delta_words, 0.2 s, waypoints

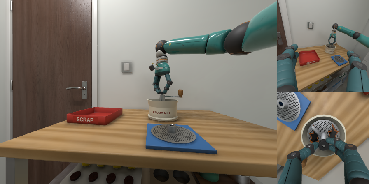R 128 -5 497, 0 100 0, -55 0 84, 22, tips 0 -20 145, 12 16 146, -12 23 147. L -308 -177 145, 59 7 81, 81 -8 -58, 126, tips 0 75 145, 12 -74 147, -12 -74 147. Base. Head -25 0. Camera 141, 0 0 100, 100 0 0

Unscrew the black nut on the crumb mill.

R right 2 away 1 cw 14 open 5t500497499i500503499m500503499 L right 0 tipaway 0 B501500500 E500500
